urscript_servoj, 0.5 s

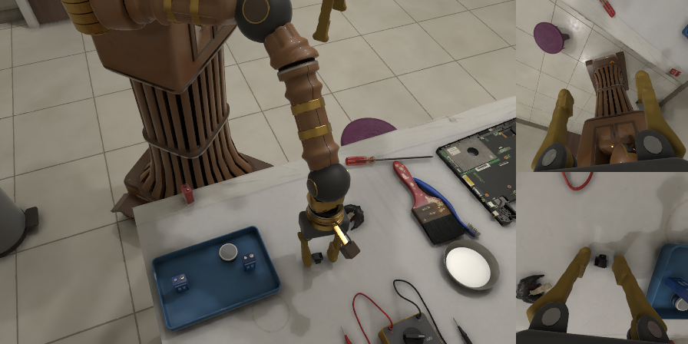R joints 101 -11 -37 71 52 -36 15, 571 -368 24, 12 -17 -98, -81 -59 0, 37. L joints 119 8 80 86 118 88 -105, 430 -22 323, 0 0 -100, 0 -100 0, 100. Torso joints 316. Camera 595 -742 792, -24 54 -81, 91 42 1
servoj([1.7654, -0.1916, -0.6444, 1.2473, 0.9125, -0.6321, 0.2629]) # right
rq_move(161) # right
servoj([2.0811, 0.1482, 1.4041, 1.5036, 2.0624, 1.5276, -1.8384]) # left
rq_move(0) # left
set_torso([0.316])

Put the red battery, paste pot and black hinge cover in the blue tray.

servoj([1.7488, -0.1869, -0.6399, 1.2340, 0.9134, -0.6212, 0.2662]) # right
